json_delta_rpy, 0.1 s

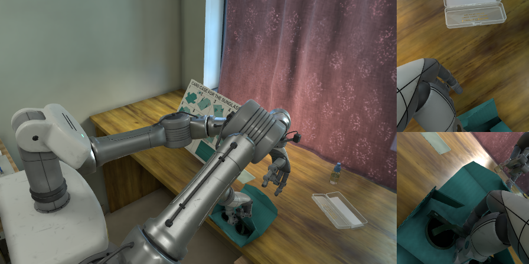R 579 -30 764, 0 -17 -99, 100 3 0, 0, tips 18 43 122, 19 60 124, 7 47 73, -11 44 65. L 702 -54 869, -71 -23 -66, -69 7 72, 46, tips 12 -8 133, 16 -94 134, 7 -47 80, -11 -43 71. Base. Camera 12 -552 1565, 51 69 -51, 81 -59 2

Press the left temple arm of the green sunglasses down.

{"right": {"position": {"x": -0.2, "y": 0.1, "z": -1.8}, "grip": 0.01}, "left": {"grip": 0.44}}
